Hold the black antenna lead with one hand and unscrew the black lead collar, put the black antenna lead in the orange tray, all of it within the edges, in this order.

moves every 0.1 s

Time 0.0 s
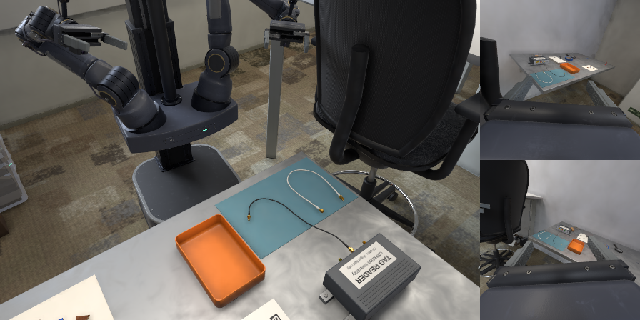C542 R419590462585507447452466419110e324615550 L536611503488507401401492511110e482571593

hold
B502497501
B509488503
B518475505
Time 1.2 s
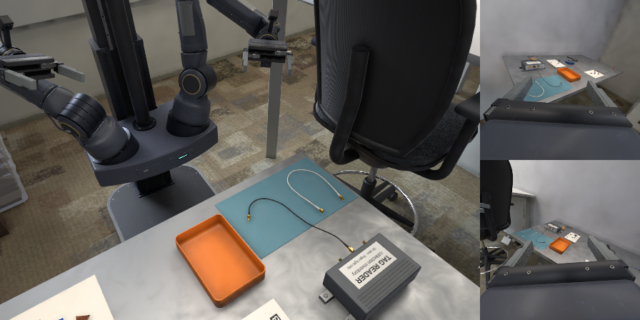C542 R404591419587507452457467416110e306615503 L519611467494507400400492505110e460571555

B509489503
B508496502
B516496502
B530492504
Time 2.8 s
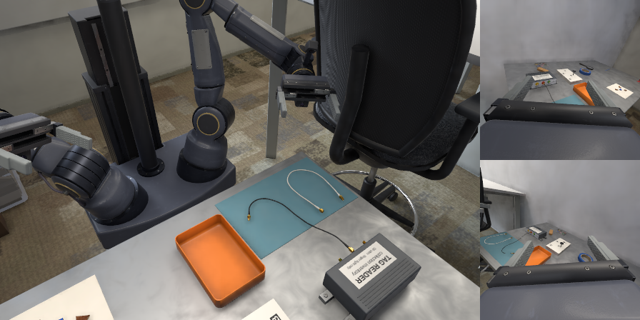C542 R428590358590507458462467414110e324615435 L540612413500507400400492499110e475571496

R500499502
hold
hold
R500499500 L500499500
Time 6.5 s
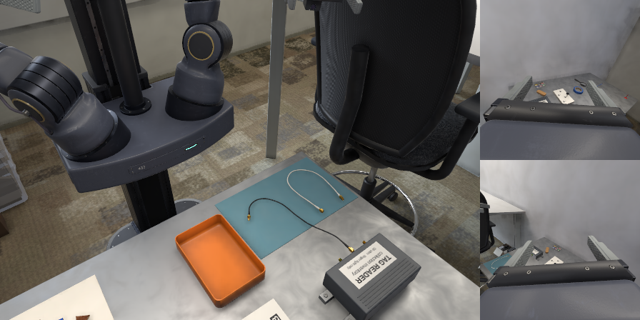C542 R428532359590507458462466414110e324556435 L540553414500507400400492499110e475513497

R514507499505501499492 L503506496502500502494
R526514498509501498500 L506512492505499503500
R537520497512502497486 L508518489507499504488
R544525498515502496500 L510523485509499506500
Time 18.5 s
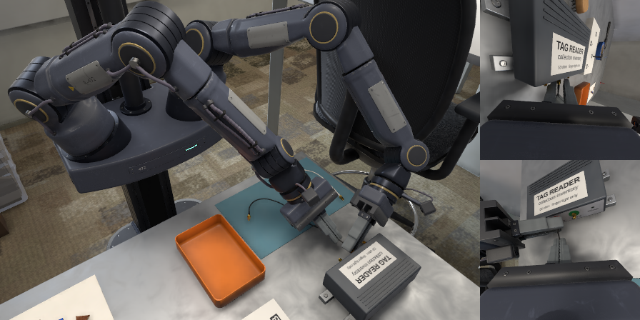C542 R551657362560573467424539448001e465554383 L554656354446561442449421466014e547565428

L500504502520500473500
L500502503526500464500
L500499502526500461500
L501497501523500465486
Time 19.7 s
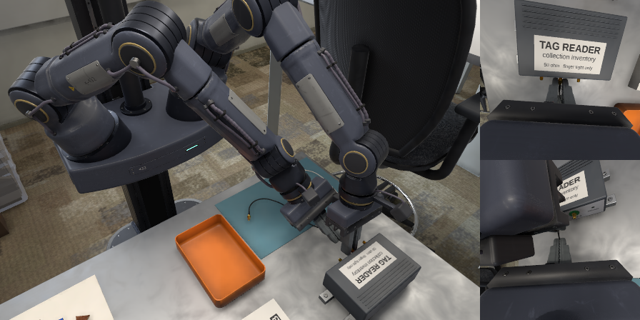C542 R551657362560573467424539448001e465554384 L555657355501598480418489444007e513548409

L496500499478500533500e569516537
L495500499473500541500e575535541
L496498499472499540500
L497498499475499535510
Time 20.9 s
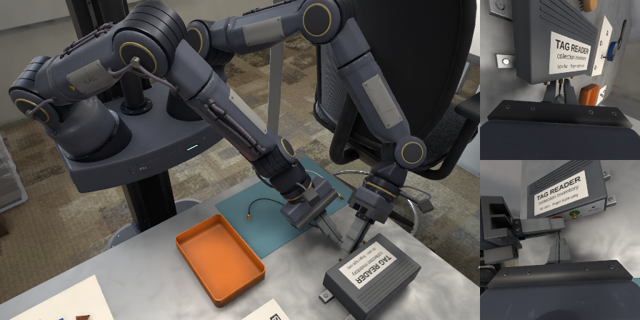C542 R551657362560573467424539448001e465554383 L554656354451569446442428461014e540558424

L501500502528500459500
L503499502525500463500
L503498501518500474486
L501498500510500486500
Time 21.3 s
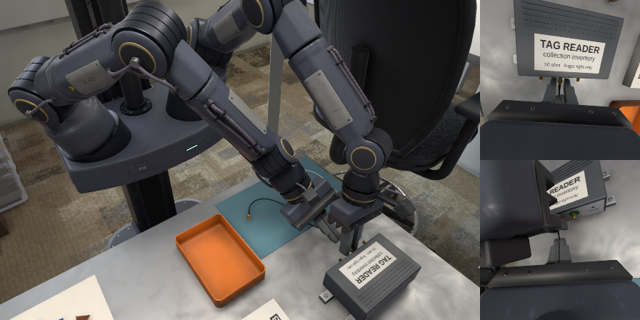C542 R551657362560573467424539448001e465554384 L555657354500598479418488444014e512548409

hold
hold
hold
hold
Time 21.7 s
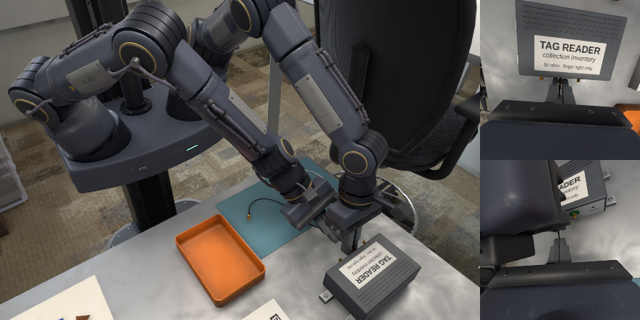C542 R551657362560573467424539448001e465554384 L556657355504598482418493444008e510548407

L498500501495500507500
R498499501 L496501501487500519500
L495501500479500531500e565513535
R498500502 L494500500473500540500e575532541
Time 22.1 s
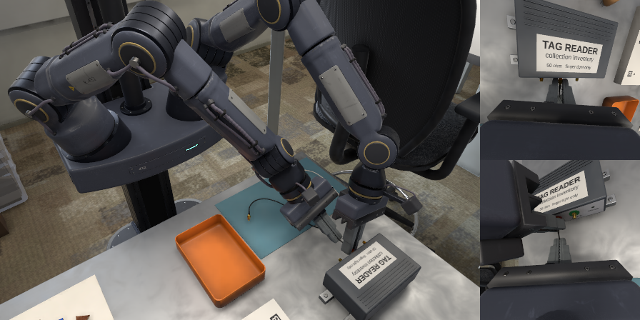C542 R551657362560573467424539448001e465554383 L555657354481592466423465447007e525549416

L494499501472500541500
R498499502 L495498501474500537500
L496498501483500525500
L496499502492500512500
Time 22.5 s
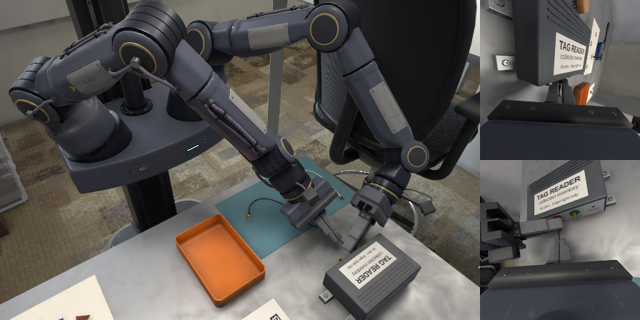C542 R551657362560573467424539448001e465554383 L554656354444557440452419467007e548568429

R497499501
hold
hold
L499499501500500500500
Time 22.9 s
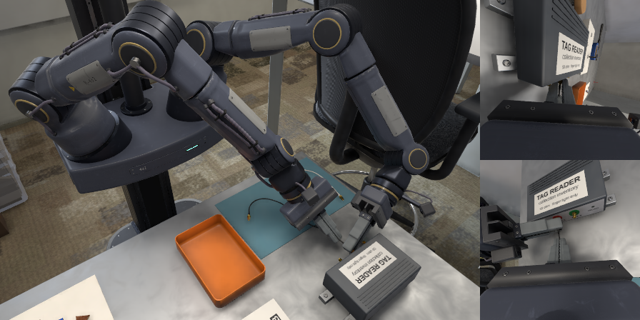C542 R551657362560572467424539448001e465554383 L554656354441552438456415470007e549569429

hold
hold
hold
L499499500
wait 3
L499499501500500500510
L499499501500500500507
hold
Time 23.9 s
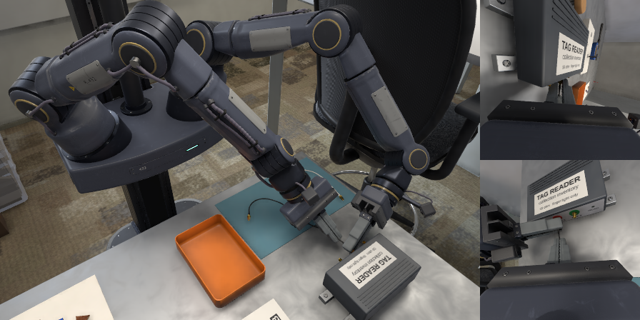C542 R551657362560572466424539448001e465554384 L554656354441552438457415470007e549570429

hold
hold
hold
L498499500502500497500
R498500500 L498500500510501486500
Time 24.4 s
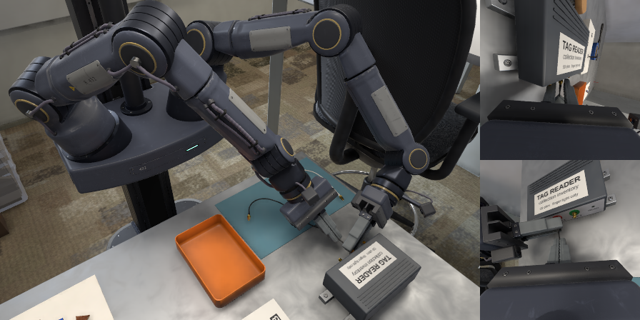C542 R551657362560572466424539448001e465554384 L555656354442553439456416469014e549569429

R499499499 L498501500519501474500
L498502501526500464500
L500501502529500459500
L502499502527500461500
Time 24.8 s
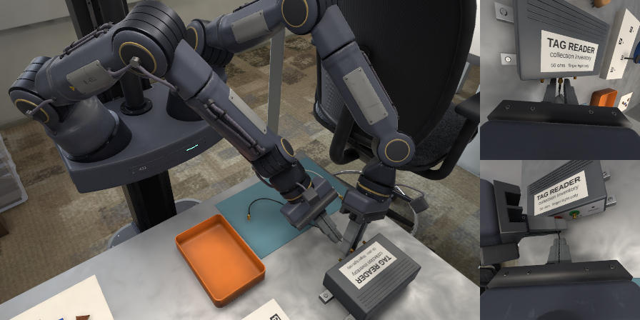C542 R551657362560573467424539448001e465554384 L554657354474589463425457449014e529551417

L503498501522500467486
L502498501513500480500
L500498501505500492500
L501500502
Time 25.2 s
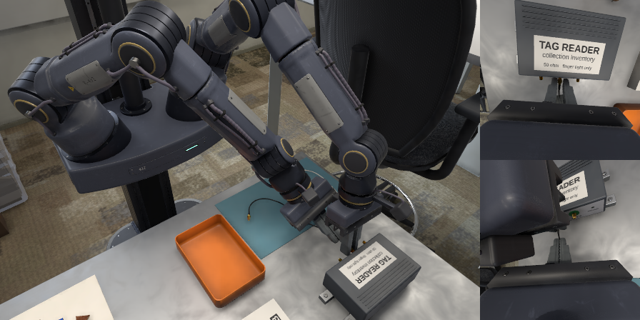C542 R551657362560573467424539448001e465554384 L556657355504598481418492444008e509548407

hold
hold
L498500501499500502500
L497501500492500512500
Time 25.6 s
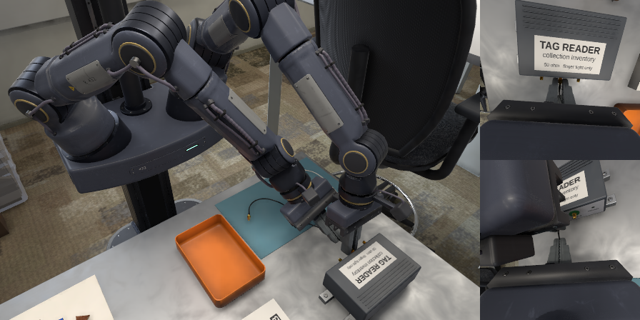C542 R551657362560573467424539448001e465554384 L556657355503598481418492444008e510548407

L496501500483500525500
L495501499476500536500
L495500499473500541500
L496499499474500538500
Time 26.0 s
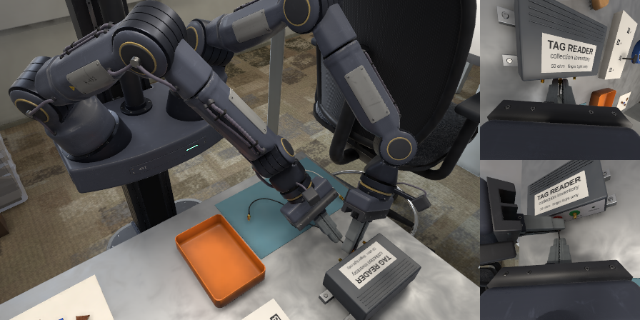C542 R551657362560573467424539448001e465554384 L555656354461579453433441455007e537556423

L496499499477499532510
R498499500 L497499500486499519507
L497499500495500508500
hold
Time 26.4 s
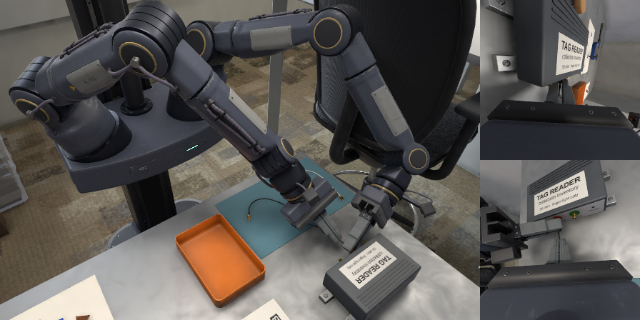C542 R551657362560573467424539448001e465554383 L554656354441552438456415471007e550570430

hold
hold
L500499500501500498500
L500500500508500489500
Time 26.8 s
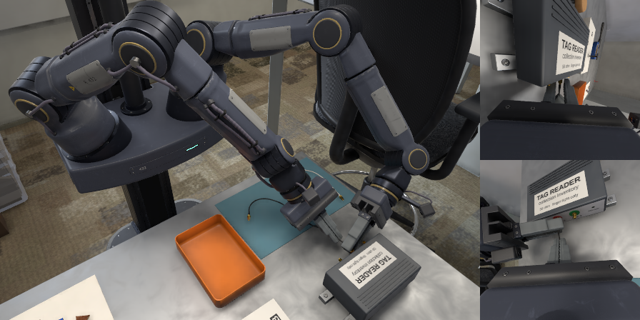C542 R551657362560573467424539448001e465554384 L554656354441553439456416470014e549569430

L499501501516500477500
L498501501524500465500
L500502502529500458500
L502500501528500460500
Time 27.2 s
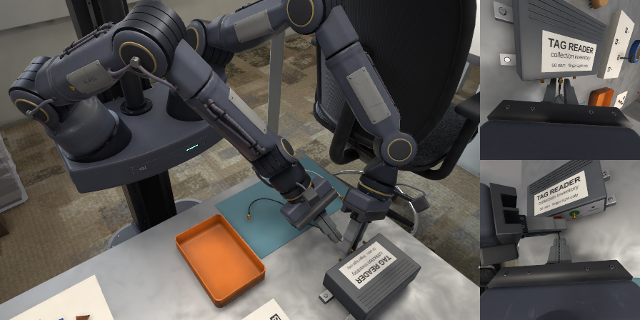C542 R551657362560573467424539448001e465554384 L554657355472587460427454450014e531552419

L502498501524500465486
L502498502515500478500
L500498501506500490500
hold
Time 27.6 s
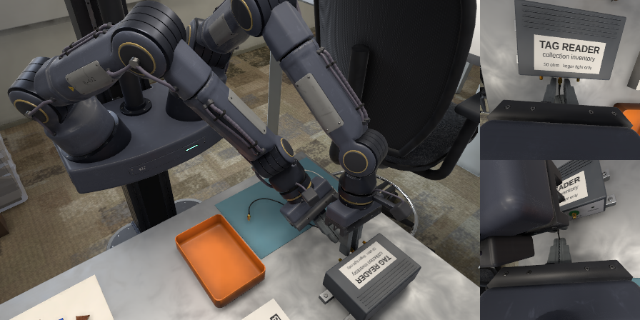C542 R551657362560573467424539448001e465554384 L555657355504598481418492444014e510548407

hold
L499499500
L499499500
hold
hold
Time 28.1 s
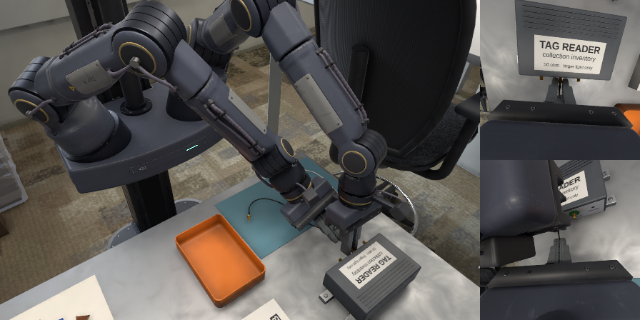C542 R551657362560573467424539448001e465554384 L555657355504598481417493444008e510548407

hold
L498499500500500501500
L497500500494500510500
L496500500485500522500
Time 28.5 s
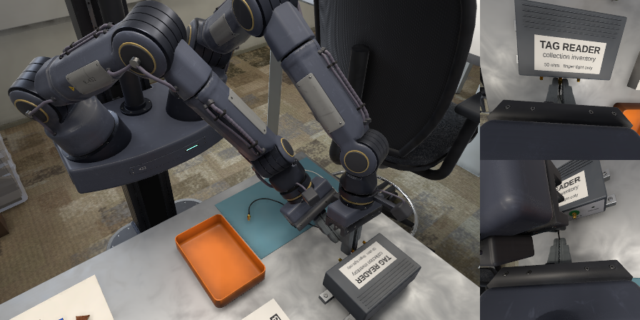C542 R551657362560573467424539448001e465554384 L555657355499598479418487444007e513548409

L495501499477500534500
L495500499472500541500
L496499499472500540500
L497498499476500534510
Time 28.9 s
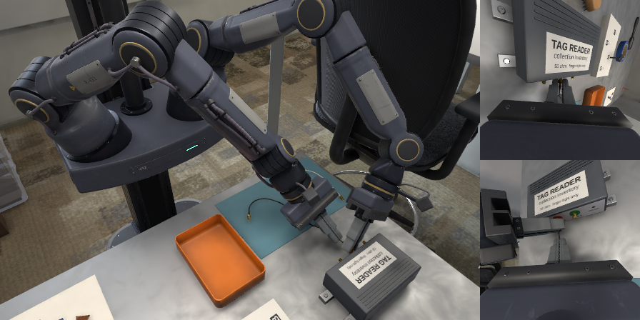C542 R551657362560573467424539448001e465554384 L554656354452570447441430460007e543560426

L498498500485499521507
L498499500494499510500
hold
L499499500501500499500
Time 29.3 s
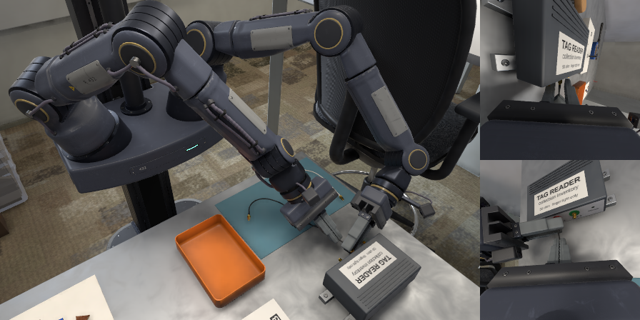C542 R551657362560573467424539448001e465554383 L554656354440552439457415470017e550570430

L499500500506500490500e488484490
L499501501515500479500
L498501501523500467500
L500501502529500460500
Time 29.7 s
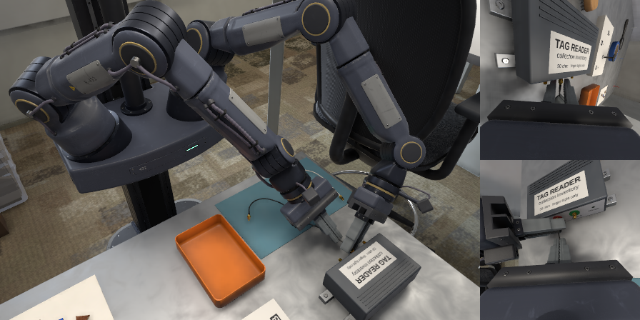C542 R551657362560573467424539448001e465554384 L554657354457575450437436457014e540558424

L502500502528500459500
L503499501525500464486
L502498501517500474500
L501498501508500488500
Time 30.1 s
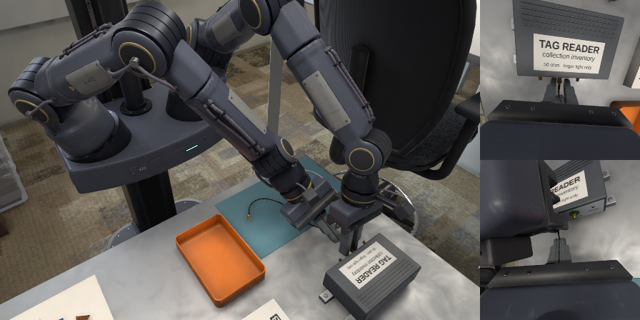C542 R551657362560573467424539448001e465554384 L555657354501598480418489444014e512548408

L500499502
hold
hold
hold
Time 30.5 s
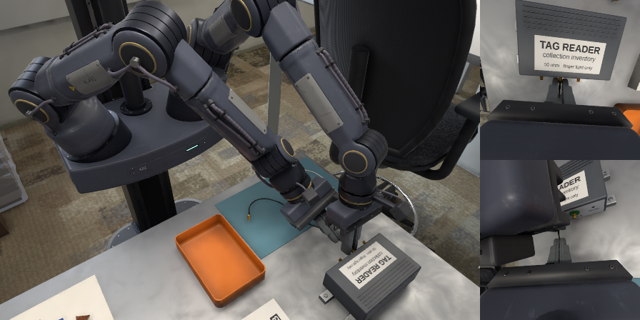C542 R551657362560573467424539448001e465554384 L555656355504598481418493444008e510548407

L498501501495500508500
L497501500487500520500
L495501500478500533500e568515536
L495501499472500541500
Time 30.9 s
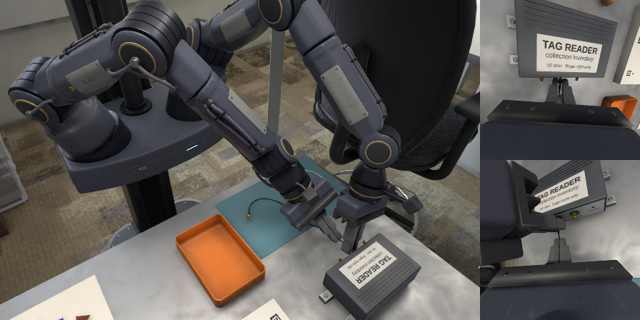C542 R551657362560573467424539448001e465554384 L555656354479591465423463448007e526550416

L495499499472500541500
L496499499475500536510
L497499500484500523507
L497499500492499511500
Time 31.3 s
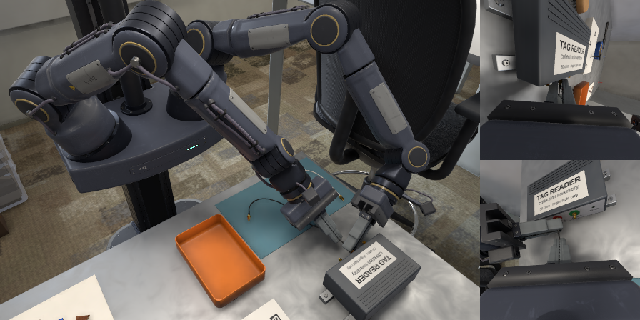C542 R551657362560573467424539448001e465554383 L554656354441554440454416470013e549569429

hold
L499498500
L500500500506500492500
L500501500515500480500
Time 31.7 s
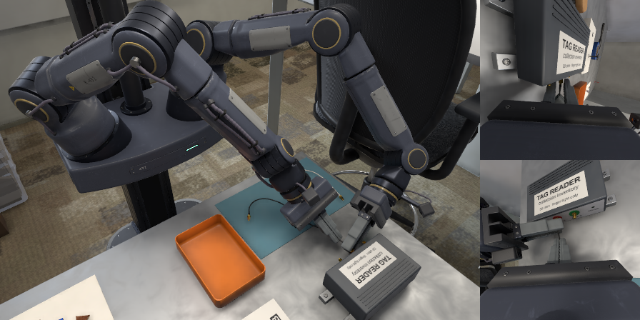C542 R551657362560573467424539448001e465554384 L554656354443556440453418468014e548568428

L498501501523501469500
L500501502528500461500
L502500502528500459500
L502499502525500463500
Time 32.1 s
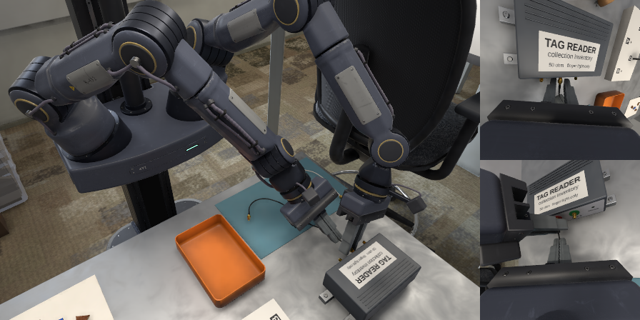C542 R551657362560573467424539448001e465554384 L554657354481592467423465447014e525549415

L502498502518500474486
L501498501509500486500
L501499501503500495500
hold
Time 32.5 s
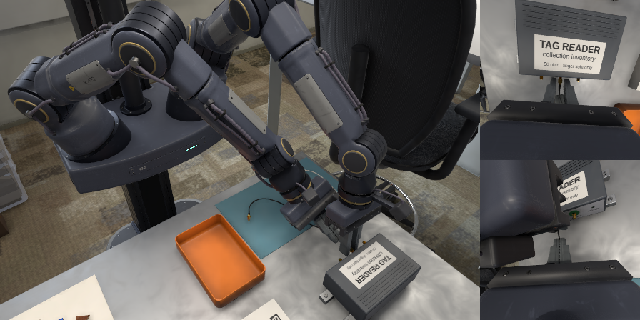C542 R551657362560573467424539448001e465554384 L555657355504598481418492444014e509548407

hold
hold
hold
hold
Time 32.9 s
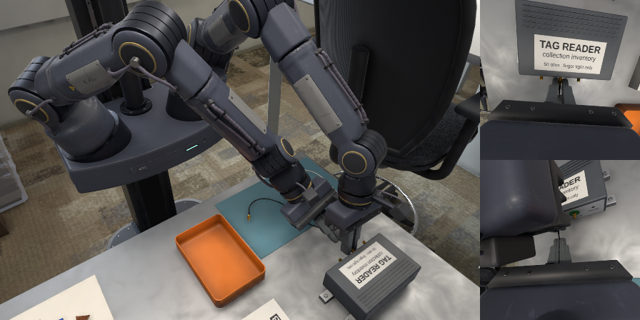C542 R551657362560573467424539448001e465554384 L555657355504598482418493444008e509548407

L498500500495500507500
R498499501 L497500500487500519500
L495501500479500531500
R498500502 L494500500474500538500
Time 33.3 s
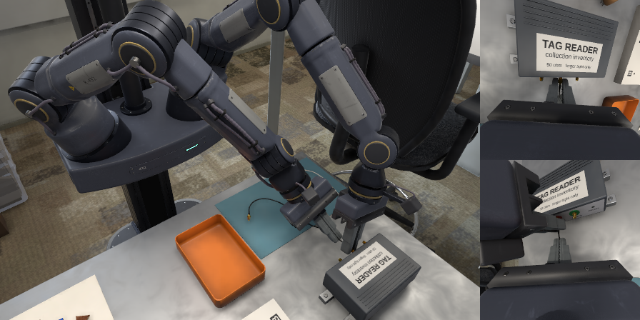C542 R551657362560573467424539448001e465554384 L555657355481592466423465447007e525549416

L495499500472500540500
L495498501475500536500
L496498501482500526500
R497499501 L496499501491500513500
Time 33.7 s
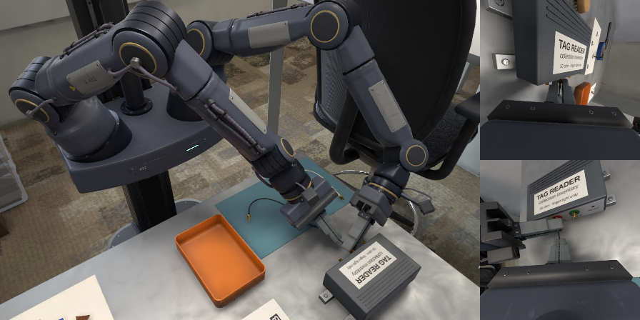C542 R551657362560573467424539448001e465554383 L554656354445559441450420467007e549567430

L497499502
hold
hold
L499499501500500500500
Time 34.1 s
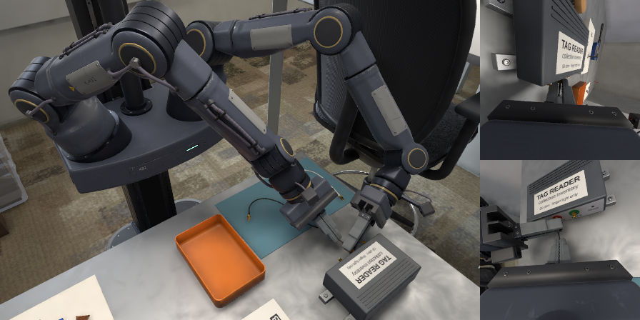C542 R551657362560572467424539448001e465554383 L554656354441552438456415470007e550569430

hold
hold
hold
L499499500
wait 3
L499499501500500500510
L499499501500500500507
hold
hold
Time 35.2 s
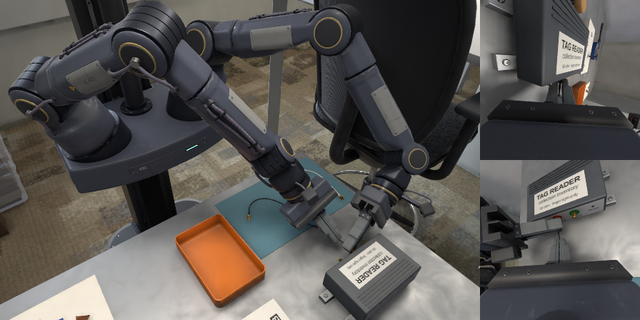C542 R551657362560572466424539448001e465554383 L554656354441552438456415470007e550569430

hold
hold
L498499500501500498500
R499499500 L498500500509500488500
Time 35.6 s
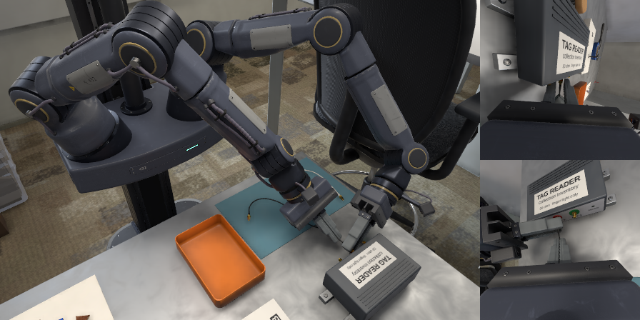C542 R551657362560572466424539448001e465554383 L554656354442555439454417469014e550569430

L498501500518501476500
L498501500525501465500
L500501502529500458500
L502499502527500460500
